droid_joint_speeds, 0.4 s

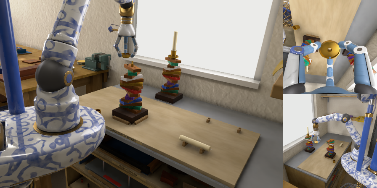R joints -41 25 -4 80 2 75 30, 456 304 280, 1 0 -100, 99 12 1, 52, tips 0 -34 146, 29 17 147, -29 17 146. Torso joints 576. Base. Camera -49 -721 499, 48 80 -36, 87 -49 5

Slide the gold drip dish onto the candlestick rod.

[0.17, -0.56, -0.11, 0.35, -0.01, 0.20, -0.03, 0.74, 0.000, 0.000, 0.000, 0.000, 0.000, 0.000, 0.000, 0.000, 0.000, 0.000, 0.000, 0.000, 0.000]
